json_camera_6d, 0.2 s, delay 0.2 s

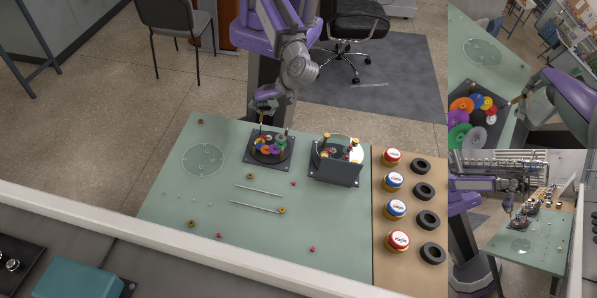R 137 -125 1037, 4 63 77, -93 -26 26, 0, tips 18 37 104, 20 58 104, 7 32 70, -8 28 65, -17 31 56. Base. Camera 852, -4 -63 -77
{"arm": {"position": [0.137, -0.125, 1.037], "rotation": [-0.370, 0.728, -0.578, -0.928, -0.264, 0.262], "gripper": 0.000, "thumb": [0.018, 0.037, 0.104], "index": [0.020, 0.058, 0.104], "middle": [0.007, 0.032, 0.070], "ring": [-0.008, 0.028, 0.065], "little": [-0.017, 0.031, 0.056]}, "base": [0.000, 0.000, 0.000]}

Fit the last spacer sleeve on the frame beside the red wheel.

{"arm": {"position": [0.136, -0.120, 1.043], "rotation": [-0.370, 0.727, -0.578, -0.928, -0.264, 0.262], "gripper": 0.000, "thumb": [0.018, 0.039, 0.102], "index": [0.020, 0.054, 0.101], "middle": [0.007, 0.032, 0.070], "ring": [-0.008, 0.028, 0.063], "little": [-0.016, 0.031, 0.057]}, "base": [0.000, 0.000, 0.000]}
